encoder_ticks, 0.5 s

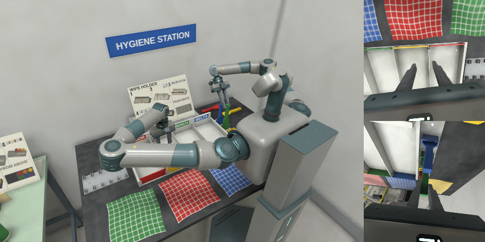R joints 103 33 -105 86 -45 105 59, 512 -188 194, -64 5 -77, -9 -100 0, 23. L joints 115 69 -108 134 -81 87 -117, 426 342 152, 0 0 -100, 0 100 0, 52. Torso joints 665. Base. Camera -369 683 982, 69 -40 -60, -53 -85 -4
3221,2420,850,3031,1536,3240,2719,23,3354,2831,815,3571,1130,3040,719,52,665,0,0,2048

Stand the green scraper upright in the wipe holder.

3192,2421,843,3035,1512,3216,2709,0,3354,2831,815,3571,1130,3040,719,52,665,0,0,2048
